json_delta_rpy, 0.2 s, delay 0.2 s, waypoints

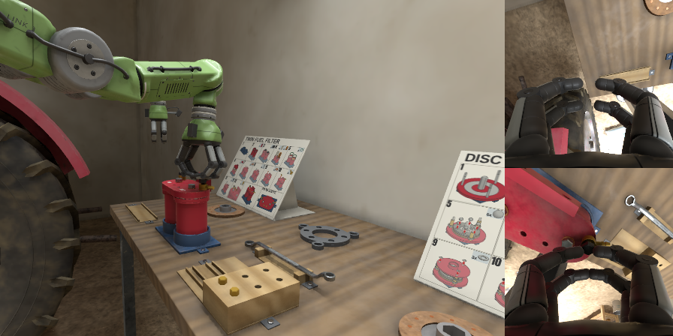R 481 -53 973, -12 -8 -99, 54 -84 0, 11, tips 18 -14 131, 18 13 131, -18 6 129, -18 -6 129. L 529 458 1032, 0 0 -100, -24 -97 0, 15, tips 19 15 131, 18 -16 131, -18 -15 131, -18 16 131. Base. Camera 195 -734 1109, 54 83 -14, 84 -54 2

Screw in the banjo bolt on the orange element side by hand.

{"right": {"position": {"x": -1.9, "y": 5.4, "z": -0.6}, "rotation": {"roll": -0.1, "pitch": 0.0, "yaw": -17.8}, "grip": 0.00, "thumb": {"thumb_x": 0.0, "thumb_y": 7.0, "thumb_z": -4.0}, "index": {"index_x": 0.0, "index_y": -11.5, "index_z": -6.5}, "middle": {"middle_x": 0.0, "middle_y": -7.4, "middle_z": -4.3}, "ring": {"ring_x": 0.0, "ring_y": 8.0, "ring_z": -5.0}}, "left": {"position": {"x": -0.3, "y": 0.1, "z": 0.2}, "thumb": {"thumb_x": 0.0, "thumb_y": 0.4, "thumb_z": 0.0}, "index": {"index_x": 0.0, "index_y": 0.0, "index_z": -0.1}, "middle": {"middle_x": 0.0, "middle_y": 0.7, "middle_z": 0.0}, "ring": {"ring_x": 0.0, "ring_y": -0.9, "ring_z": 0.0}}, "base": {"forward": -0.2, "left": 0.5, "turn_left": 0.0}}
